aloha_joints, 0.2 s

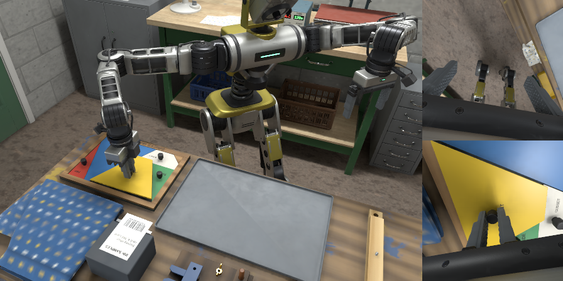R joints 94 111 -96 106 -90 88 126, 251 -545 904, 1 4 -100, -76 65 2, 17. L joints 112 29 -89 88 -71 102 -119, 452 113 1091, 0 0 -100, 0 -100 0, 110. Torso joints 375. Base. Camera 1020 -606 1627, -71 31 -63, 39 92 1
[1.961, 0.505, -1.555, 1.530, -1.232, 1.784, -2.076, 1.00, 1.649, 1.932, -1.676, 1.842, -1.567, 1.539, 2.195, 0.15, 0.375, 0.000, 0.000, 0.000]

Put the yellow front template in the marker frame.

[1.961, 0.505, -1.555, 1.530, -1.232, 1.784, -2.076, 1.00, 1.640, 1.929, -1.692, 1.833, -1.569, 1.516, 2.187, 0.07, 0.375, 0.000, 0.000, 0.000]
